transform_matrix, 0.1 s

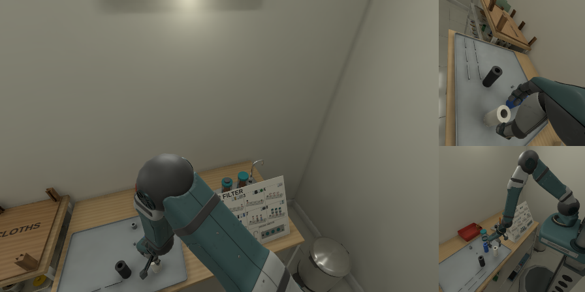R 415 294 120, -7 -5 -100, 79 61 -9, 53, tips 15 13 124, 21 81 126, 4 81 125. Base. Camera 21 146 940, 74 -25 -62, -32 -95 0
matrix: -0.608 0.791 -0.071 0.415 0.794 0.606 -0.051 0.294 0.003 -0.088 -0.996 0.120; gripper: 0.053; thumb: 0.015 0.013 0.124; index: 0.021 0.081 0.126; middle: 0.004 0.081 0.125
base: 0.000 0.000 0.000

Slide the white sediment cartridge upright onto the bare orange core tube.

matrix: -0.609 0.791 -0.068 0.417 0.793 0.606 -0.054 0.293 -0.001 -0.086 -0.996 0.110; index: 0.021 0.081 0.125
